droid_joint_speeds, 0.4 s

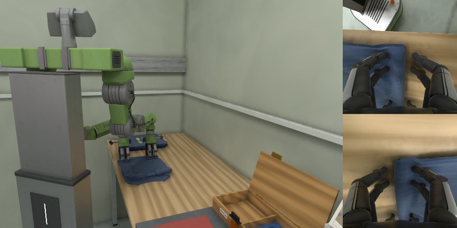R joints -6 14 52 20 138 115 -69, 564 -164 20, -11 -8 -99, -79 -59 14, 51, tips 19 -34 147, 18 34 147, -18 33 146, -18 -33 147. L joints -26 -3 49 53 142 128 19, 452 -21 19, -11 -8 -99, 79 60 -14, 51, tips 18 34 147, 18 -34 147, -18 -33 147, -18 34 146. Torso joints 732. Base. Camera -827 -699 650, 94 27 -22, 28 -96 2

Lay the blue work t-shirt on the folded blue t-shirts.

[0.01, -0.02, 0.01, 0.01, 0.00, 0.00, -0.01, 0.69, 0.000, 0.018, -0.004, 0.000, -0.024, -0.005, 0.000, -0.024, -0.005, 0.000, 0.025, -0.005, -0.01, 0.00, -0.01, 0.00, 0.01, -0.01, 0.01, 0.69, 0.000, -0.019, -0.004, 0.000, 0.024, -0.005, 0.000, 0.023, -0.005, 0.000, -0.023, -0.005, -0.001, 0.000, 0.000, 0.000]
